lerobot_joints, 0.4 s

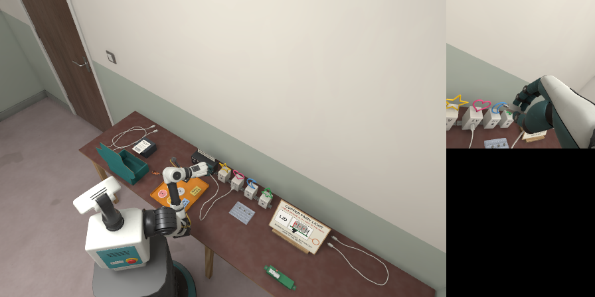R joints 13 9 128 -58 -102 42, 352 -422 357, 16 -52 -84, 19 -82 54, 6, tips 15 38 123, 24 59 126, 6 59 125, -10 43 56, -22 42 51. Torso joints 430. Base. Camera -546 -289 1617, 64 -15 -76, -18 -98 4
{"j1.pos": 13.5, "j2.pos": 9.5, "j3.pos": 128.2, "j4.pos": -58.1, "j5.pos": -101.6, "j6.pos": 42.0, "grip.pos": 6, "thumb_x.pos": 15.1, "thumb_y.pos": 37.9, "thumb_z.pos": 123.4, "index_x.pos": 24.2, "index_y.pos": 59.4, "index_z.pos": 125.8, "middle_x.pos": 5.9, "middle_y.pos": 58.8, "middle_z.pos": 124.8, "ring_x.pos": -10.2, "ring_y.pos": 43.1, "ring_z.pos": 55.8, "little_x.pos": -22.0, "little_y.pos": 42.0, "little_z.pos": 50.5, "t1.pos": 429.6, "forward.pos": 0.0, "left.pos": 0.0, "turn_left.pos": 0.0}

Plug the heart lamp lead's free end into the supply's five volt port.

{"j1.pos": 12.0, "j2.pos": 12.2, "j3.pos": 130.0, "j4.pos": -55.9, "j5.pos": -103.4, "j6.pos": 43.2, "grip.pos": 0, "thumb_x.pos": 17.0, "thumb_y.pos": 53.4, "thumb_z.pos": 117.4, "index_x.pos": 22.3, "index_y.pos": 49.3, "index_z.pos": 121.7, "middle_x.pos": 5.5, "middle_y.pos": 51.0, "middle_z.pos": 121.1, "ring_x.pos": -10.3, "ring_y.pos": 43.3, "ring_z.pos": 55.8, "little_x.pos": -21.5, "little_y.pos": 42.0, "little_z.pos": 50.4, "t1.pos": 429.6, "forward.pos": 37.4, "left.pos": 30.4, "turn_left.pos": 4.1}
